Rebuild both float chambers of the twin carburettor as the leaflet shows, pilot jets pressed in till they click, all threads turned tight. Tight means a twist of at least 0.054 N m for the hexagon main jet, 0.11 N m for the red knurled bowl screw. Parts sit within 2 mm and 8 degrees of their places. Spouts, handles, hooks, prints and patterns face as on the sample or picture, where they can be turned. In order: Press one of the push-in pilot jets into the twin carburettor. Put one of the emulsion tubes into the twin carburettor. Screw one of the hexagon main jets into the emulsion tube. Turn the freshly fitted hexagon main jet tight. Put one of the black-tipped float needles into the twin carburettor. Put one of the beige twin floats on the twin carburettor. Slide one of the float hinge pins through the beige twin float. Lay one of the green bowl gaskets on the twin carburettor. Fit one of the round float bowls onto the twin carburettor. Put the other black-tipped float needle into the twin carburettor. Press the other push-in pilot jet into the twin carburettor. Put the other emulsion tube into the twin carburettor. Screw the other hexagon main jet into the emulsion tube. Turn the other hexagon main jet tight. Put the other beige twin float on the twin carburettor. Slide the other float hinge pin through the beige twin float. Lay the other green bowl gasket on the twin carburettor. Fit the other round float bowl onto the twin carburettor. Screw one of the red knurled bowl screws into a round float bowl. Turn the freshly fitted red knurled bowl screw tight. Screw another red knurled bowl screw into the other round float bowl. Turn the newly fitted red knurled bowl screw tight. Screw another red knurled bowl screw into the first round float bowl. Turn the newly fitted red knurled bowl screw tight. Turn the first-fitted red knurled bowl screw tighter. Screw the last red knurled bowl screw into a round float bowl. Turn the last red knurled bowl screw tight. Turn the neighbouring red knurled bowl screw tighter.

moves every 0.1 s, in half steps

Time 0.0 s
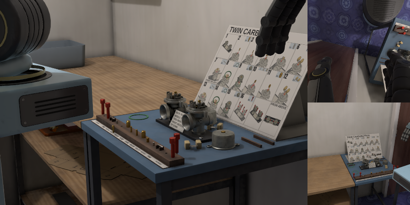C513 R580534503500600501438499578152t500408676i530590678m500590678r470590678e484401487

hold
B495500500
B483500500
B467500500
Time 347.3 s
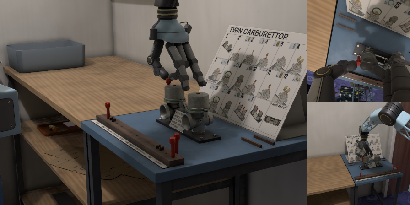C513 R515571624499600500563501423006t500484659i530603673m500513661r470595676e424446576

R496502499500596500500e469530524
R496502499500596500500
R496502499500596500500
R498502499499596502500e474534523
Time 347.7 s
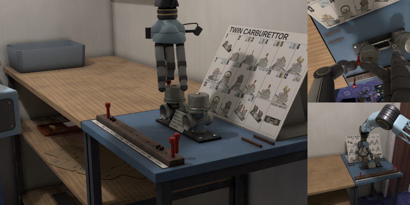C513 R515571623499600501502501400006t500484659i530603673m500513661r470595676e418452580

R498502499499588502500
R498502499498554499500
R498502499498520499500
hold
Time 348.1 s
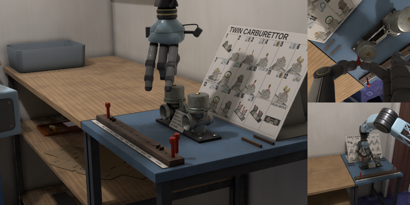C513 R515571623500600500469500405006t500484659i530603673m500513661r470595676e415456583

hold
R498500499500496500500t500513492i500503498m500479487r500499500
R498500499500488500500t500504498i500501499m500493497r500499500
R498498499500456500500t500499500i500501500m500500501r500501500
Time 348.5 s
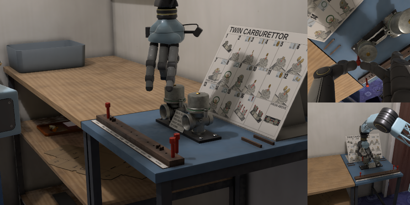C513 R515571623500600500474500403006t500483659i530601675m500513661r470594676e415456583

R498494499500424500500m500501500r500501500
R498494499500404500500t500499500m500502500e523468480
R500496500500400500500t500498500
R500500500500400500500t500497499i500508495m500504499r500511494
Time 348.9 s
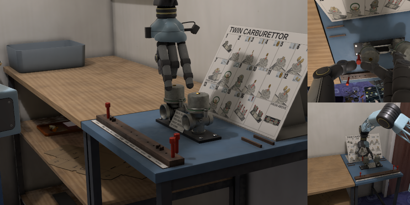C513 R514570624500600500538500407009t500482659i530603673m500515661r470596676e419450579

R503498499500402500500i500514491m500503499r500517491e528472478
R501498498500402500500t500499499i500511492m500502499r500517490
R500500500500402500500i500507495r500516489
R500500500500402500500i500505496r500513490
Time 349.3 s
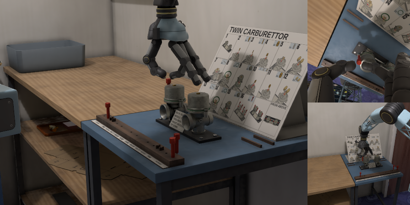C513 R514570624499600500584500445013t500481658i530613667m500517660r470614666e425444575

R501498498500402500500i500506495r500510492e529476476
R498498499500400500500i500505496
R498500499500400500500i500505496
R501500498500398500500i500505496r500501499
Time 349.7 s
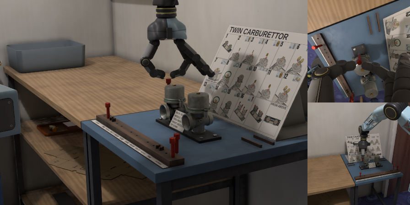C513 R514570624500600500598500520013t500481658i530618663m500517660r470624658e431439569

R503500499500398500500i500505496r500501499e533480475
R499498502500398500500i500505495
R499498502500398500500i500505496
R500498500500398500500i500505496e534486473
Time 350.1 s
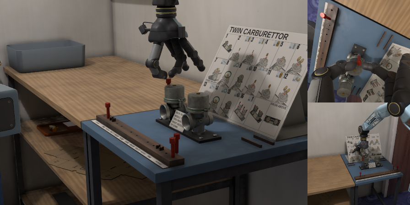C513 R514570624500600500561500580013t500481658i530622659m500517660r470625657e438435564

R501500498500400500500
R500502500500400500500i500501499
R500500500500398500500i500501499
R501498498499398502500e536490474
